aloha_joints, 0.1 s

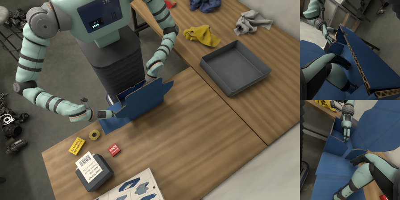R joints 16 53 -33 105 96 -64 -11, 368 -205 870, -15 13 -98, 52 85 3, 81, tips 13 -11 103, 18 90 104, 3 90 105. L joints 21 26 -45 107 55 -69 -13, 373 22 854, 27 2 -96, -16 99 -3, 60, tips 7 -3 105, 16 -77 105, 3 -73 105. Torso joints 339. Base. Camera 791 -159 1710, -41 19 -89, 53 84 -6
[0.371, 0.446, -0.793, 1.866, 0.967, -1.199, -0.221, 0.74, 0.007, -0.003, 0.105, 0.016, -0.077, 0.105, 0.003, -0.073, 0.105, 0.284, 0.922, -0.578, 1.832, 1.680, -1.117, -0.188, 1.00, 0.013, -0.011, 0.103, 0.018, 0.090, 0.104, 0.003, 0.090, 0.105, 0.339, 0.000, 0.000, 0.000]

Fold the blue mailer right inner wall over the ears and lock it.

[0.367, 0.447, -0.798, 1.825, 0.977, -1.153, -0.271, 0.57, 0.013, -0.008, 0.105, 0.018, -0.074, 0.105, 0.003, -0.076, 0.105, 0.288, 0.921, -0.579, 1.827, 1.683, -1.119, -0.188, 0.99, 0.013, -0.011, 0.103, 0.018, 0.090, 0.104, 0.003, 0.090, 0.105, 0.339, 0.000, 0.000, 0.000]
